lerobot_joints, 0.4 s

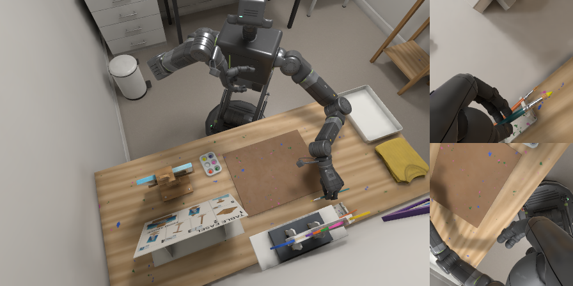R joints 113 16 -51 88 -57 97 -33, 348 76 439, -47 84 -28, 26 -17 -95, 72, tips 15 3 124, 24 90 126, 6 90 125, -10 41 66, -21 40 59. L joints 32 63 -15 100 15 -71 54, 557 558 93, 26 33 -91, -74 -53 -41, 4, tips 15 -38 125, 24 -57 125, 6 -57 125, -10 -43 56, -22 -42 51. Torso joints 199. Base. Camera 955 176 1145, -40 -16 -90, -35 94 -1
{"right_j1.pos": 112.6, "right_j2.pos": 15.7, "right_j3.pos": -51.1, "right_j4.pos": 88.2, "right_j5.pos": -56.7, "right_j6.pos": 97.3, "right_j7.pos": -33.2, "right_grip.pos": 75, "right_thumb_x.pos": 15.0, "right_thumb_y.pos": 2.8, "right_thumb_z.pos": 124.4, "right_index_x.pos": 24.0, "right_index_y.pos": 90.1, "right_index_z.pos": 125.9, "right_middle_x.pos": 6.2, "right_middle_y.pos": 90.4, "right_middle_z.pos": 125.4, "right_ring_x.pos": -9.9, "right_ring_y.pos": 40.7, "right_ring_z.pos": 66.0, "right_little_x.pos": -21.2, "right_little_y.pos": 39.6, "right_little_z.pos": 59.3, "left_j1.pos": 32.1, "left_j2.pos": 63.3, "left_j3.pos": -15.2, "left_j4.pos": 100.2, "left_j5.pos": 14.8, "left_j6.pos": -70.8, "left_j7.pos": 53.8, "left_grip.pos": 4, "left_thumb_x.pos": 15.0, "left_thumb_y.pos": -37.8, "left_thumb_z.pos": 124.7, "left_index_x.pos": 24.1, "left_index_y.pos": -56.8, "left_index_z.pos": 125.1, "left_middle_x.pos": 6.4, "left_middle_y.pos": -56.9, "left_middle_z.pos": 125.4, "left_ring_x.pos": -10.0, "left_ring_y.pos": -42.9, "left_ring_z.pos": 56.1, "left_little_x.pos": -22.2, "left_little_y.pos": -42.1, "left_little_z.pos": 50.9, "t1.pos": 199.1, "forward.pos": 0.0, "left.pos": 0.0, "turn_left.pos": 0.0}

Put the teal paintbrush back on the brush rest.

{"right_j1.pos": 112.6, "right_j2.pos": 15.8, "right_j3.pos": -51.1, "right_j4.pos": 88.2, "right_j5.pos": -56.7, "right_j6.pos": 97.3, "right_j7.pos": -33.2, "right_grip.pos": 76, "right_thumb_x.pos": 15.1, "right_thumb_y.pos": 2.2, "right_thumb_z.pos": 124.4, "right_index_x.pos": 24.0, "right_index_y.pos": 90.0, "right_index_z.pos": 125.9, "right_middle_x.pos": 6.1, "right_middle_y.pos": 90.6, "right_middle_z.pos": 125.4, "right_ring_x.pos": -9.9, "right_ring_y.pos": 40.6, "right_ring_z.pos": 66.1, "right_little_x.pos": -20.9, "right_little_y.pos": 39.6, "right_little_z.pos": 59.4, "left_j1.pos": 47.1, "left_j2.pos": 55.8, "left_j3.pos": -18.3, "left_j4.pos": 75.6, "left_j5.pos": 22.9, "left_j6.pos": -66.9, "left_j7.pos": 42.2, "left_grip.pos": 0, "left_thumb_x.pos": 15.5, "left_thumb_y.pos": -47.7, "left_thumb_z.pos": 121.7, "left_index_x.pos": 23.3, "left_index_y.pos": -52.3, "left_index_z.pos": 124.3, "left_middle_x.pos": 5.9, "left_middle_y.pos": -53.3, "left_middle_z.pos": 124.2, "left_ring_x.pos": -10.2, "left_ring_y.pos": -42.3, "left_ring_z.pos": 55.9, "left_little_x.pos": -21.9, "left_little_y.pos": -42.1, "left_little_z.pos": 50.9, "t1.pos": 199.1, "forward.pos": 0.0, "left.pos": 0.1, "turn_left.pos": 0.0}
